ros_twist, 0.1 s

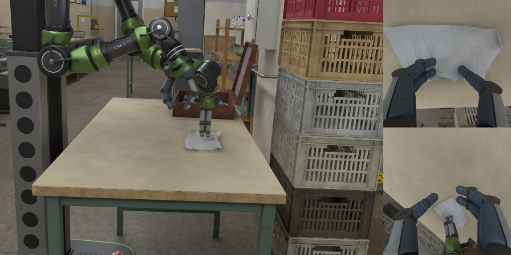R 443 -221 1032, 0 0 -100, -94 34 0, 34, tips 0 -26 145, 12 25 147, -12 25 146. L 522 9 894, 0 0 -100, 2 100 0, 42, tips 0 30 145, 12 -29 147, -12 -29 147. Base. Camera 593 -1505 1286, -8 97 -25, 99 9 5

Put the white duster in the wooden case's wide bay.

right_twist: {linear: {x: 0.000, y: 0.000, z: 0.000}, angular: {x: 0.00, y: 0.00, z: 0.00}}
right_gripper: {position: 0.034}
right_thumb: {thumb_x: 0.000, thumb_y: 0.000, thumb_z: 0.000}
right_index: {index_x: 0.000, index_y: 0.000, index_z: 0.000}
right_middle: {middle_x: 0.000, middle_y: 0.000, middle_z: 0.000}
left_twist: {linear: {x: -0.009, y: 0.003, z: -0.042}, angular: {x: 0.00, y: 0.01, z: 0.07}}
left_gripper: {position: 0.042}
left_thumb: {thumb_x: 0.000, thumb_y: 0.000, thumb_z: 0.000}
left_index: {index_x: 0.000, index_y: 0.000, index_z: 0.000}
left_middle: {middle_x: 0.000, middle_y: 0.000, middle_z: 0.000}
cmd_vel: {linear: {x: 0.000, y: 0.000}, angular: {z: 0.00}}
